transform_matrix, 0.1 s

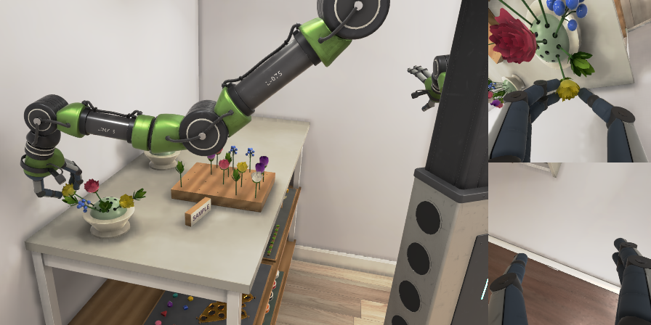R 537 -380 1162, 94 -25 -22, 29 31 90, 126, tips 0 -75 146, 12 74 147, -12 74 147. L 388 799 985, 46 -28 -84, -29 85 -44, 26, tips 0 21 145, 12 -22 146, -12 -22 146. Base. Camera -649 676 1471, 87 -30 -39, -31 -95 3
right matrix: 0.160 0.293 0.943 0.537 0.916 0.311 -0.252 -0.380 -0.367 0.904 -0.218 1.162; gripper: 0.126; thumb: 0.000 -0.075 0.146; index: 0.012 0.074 0.147; middle: -0.012 0.074 0.147
left matrix: -0.840 -0.286 0.461 0.388 -0.443 0.852 -0.278 0.799 -0.313 -0.438 -0.843 0.985; gripper: 0.026; thumb: 0.000 0.021 0.145; index: 0.012 -0.022 0.146; middle: -0.012 -0.022 0.146
base: 0.000 0.000 0.000

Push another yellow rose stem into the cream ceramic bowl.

right matrix: 0.160 0.292 0.943 0.537 0.917 0.310 -0.252 -0.380 -0.366 0.905 -0.218 1.162
left matrix: -0.840 -0.286 0.461 0.388 -0.443 0.852 -0.279 0.798 -0.313 -0.439 -0.843 0.985; gripper: 0.012; thumb: 0.000 0.019 0.145; index: 0.012 -0.020 0.146; middle: -0.012 -0.020 0.146
